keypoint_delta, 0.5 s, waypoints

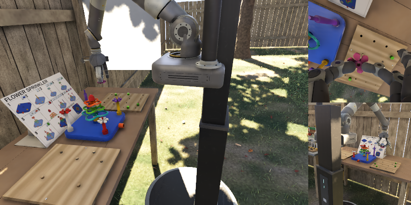R -360 371 1141, -1 100 0, -15 0 99, 12, tips 0 -21 158, 30 96 175, 0 14 160, -30 96 176. Base. Camera 559, -2 43 90, 100 5 0

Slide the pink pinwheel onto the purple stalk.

R428484397499499510504499487t500505497i500498501m500492496r500499501 B500500500
